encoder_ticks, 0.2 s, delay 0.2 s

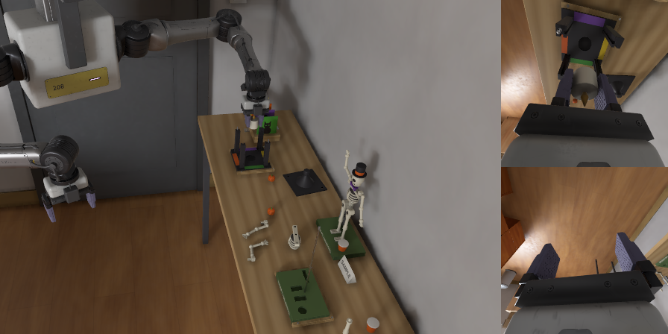R joints 82 37 -77 90 83 -98 52, 579 -203 268, 0 0 -100, 0 100 0, 94. L joints 67 91 -80 109 86 -78 -3, 376 537 187, 0 0 -100, 37 93 0, 36. Torso joints 381. Base. Camera 1575 -401 1166, -62 49 -62, 57 82 7
2977,2473,1172,3075,2995,934,2636,94,2810,3080,1136,3288,3026,1166,2013,36,381,0,0,2048

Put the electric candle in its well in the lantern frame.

2976,2473,1173,3075,2996,934,2636,94,2793,3072,1124,3279,3014,1194,2017,27,381,0,0,2048
